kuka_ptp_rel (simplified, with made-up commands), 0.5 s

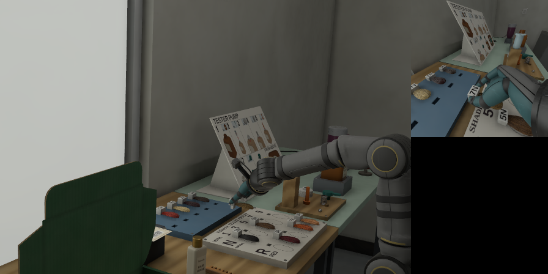R joints 10 0 1 114 -63 35 140, 525 -158 60, 69 -1 -73, 0 -100 1, 13, tips 13 21 104, 13 54 105, 6 38 53. Torso joints 319. Base. Camera -80 1161 521, 47 -86 -19, -87 -48 5

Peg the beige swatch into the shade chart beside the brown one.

PTP_REL {A1 5.03, A2 -6.61, A3 -4.22, A4 10.86, A5 -5.36, A6 -8.92, A7 0.60}
GRIP(0.0)
